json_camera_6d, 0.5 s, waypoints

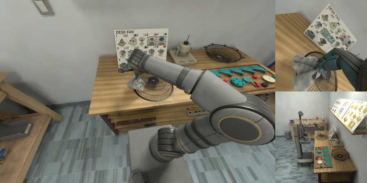R -1 -87 556, 1 61 79, 10 -79 61, 0, tips 16 41 104, 19 50 108, 4 30 99. Base. Head -9 53. Camera 533, 0 -61 -79
{"arm": {"position": [-0.001, -0.087, 0.556], "rotation": [-0.995, -0.073, 0.063, 0.096, -0.789, 0.607], "gripper": 0.000, "thumb": [0.016, 0.041, 0.104], "index": [0.019, 0.050, 0.108], "middle": [0.004, 0.030, 0.099]}, "base": [0.000, 0.000, 0.000], "head": [-0.148, 0.919]}

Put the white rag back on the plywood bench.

{"arm": {"position": [-0.181, -0.079, 0.591], "rotation": [-0.975, -0.173, 0.139, 0.222, -0.778, 0.588], "gripper": 0.000, "thumb": [0.019, 0.075, 0.080], "index": [0.014, 0.015, 0.089], "middle": [0.004, 0.029, 0.098]}, "base": [0.000, 0.000, 0.000], "head": [-0.149, 0.918]}
